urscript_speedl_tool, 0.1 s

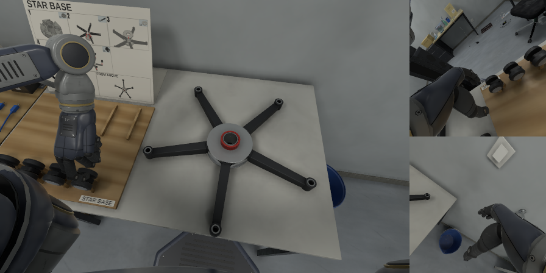R 488 257 289, 0 100 0, 16 0 99, 96, tips 15 -12 123, 21 106 124, 4 106 125, -13 107 122, -28 104 102. L -276 437 210, 0 100 0, 17 0 99, 67, tips 15 -6 124, 24 -88 125, 6 -87 125, -10 -40 66, -21 -39 60. Base. Head 9 58. Camera 572, 0 85 53, 100 0 0

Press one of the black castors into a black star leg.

speedl(in_tool([0.000, 0.000, 0.000, 0.00, 0.00, 0.00]), a=5) # right
rq_move(0) # right
set_thumb([0.000, 0.000, 0.000]) # right
set_index([0.000, 0.000, 0.000]) # right
set_middle([0.000, 0.000, 0.000]) # right
set_ring([0.000, 0.000, 0.000]) # right
set_little([0.000, 0.000, 0.000]) # right
speedl(in_tool([0.118, -0.092, 0.032, 0.00, 0.00, 0.00]), a=5) # left
rq_move(79) # left
set_thumb([0.000, 0.000, 0.000]) # left
set_index([0.000, 0.000, 0.000]) # left
set_middle([0.000, 0.000, 0.000]) # left
set_ring([0.000, 0.000, 0.000]) # left
set_little([0.000, 0.000, 0.000]) # left
set_base([0.000, 0.000, 0.00])
set_head([0.00, 0.00])
